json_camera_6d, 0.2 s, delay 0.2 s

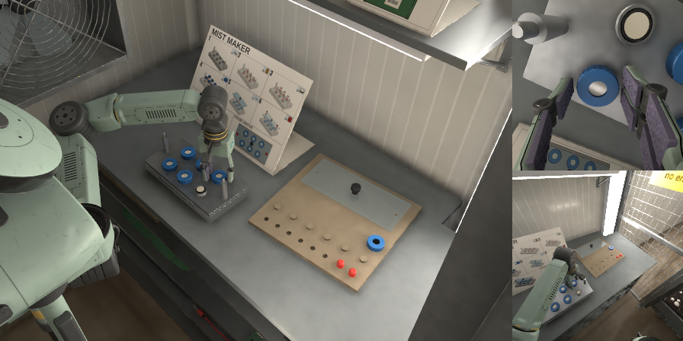R -103 9 1412, 0 70 71, -96 -20 20, 52. Camera 1074, 0 -70 -71
{"arm": {"position": [-0.103, 0.009, 1.412], "rotation": [-0.280, 0.684, -0.674, -0.960, -0.196, 0.200], "gripper": 0.052}}

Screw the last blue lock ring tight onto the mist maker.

{"arm": {"position": [-0.097, -0.026, 1.371], "rotation": [-0.257, 0.688, -0.678, -0.966, -0.180, 0.184], "gripper": 0.052}}
